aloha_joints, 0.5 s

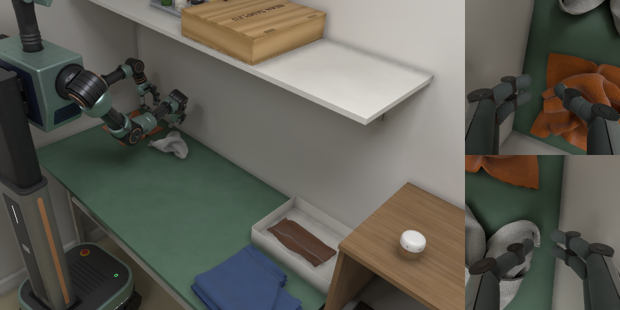R joints 29 -8 68 16 -75 -4, 647 -83 94, 34 39 -85, 93 1 37, 21, tips 0 -20 145, 12 18 146, -12 19 147. L joints 38 -13 62 -2 -85 7, 658 87 127, 25 -17 -95, -97 -4 -25, 29, tips 0 24 146, 12 -22 147, -12 -22 147. Torso joints 786. Base. Camera -710 -1380 1243, 67 47 -58, 60 -80 4
[0.655, -0.226, 1.083, -0.038, -1.476, 0.126, 0.23, 0.000, 0.024, 0.146, 0.012, -0.022, 0.147, -0.012, -0.022, 0.147, 0.498, -0.135, 1.180, 0.279, -1.301, -0.071, 0.17, 0.000, -0.020, 0.145, 0.012, 0.018, 0.146, -0.012, 0.019, 0.147, 0.786, 0.000, 0.000, 0.000]

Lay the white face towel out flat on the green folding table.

[0.655, -0.226, 1.083, -0.038, -1.476, 0.126, 0.23, 0.000, 0.024, 0.145, 0.012, -0.023, 0.147, -0.012, -0.023, 0.147, 0.541, -0.146, 1.029, 0.243, -1.197, -0.062, 0.17, 0.000, -0.019, 0.146, 0.012, 0.018, 0.147, -0.012, 0.019, 0.147, 0.786, 0.000, 0.000, 0.000]
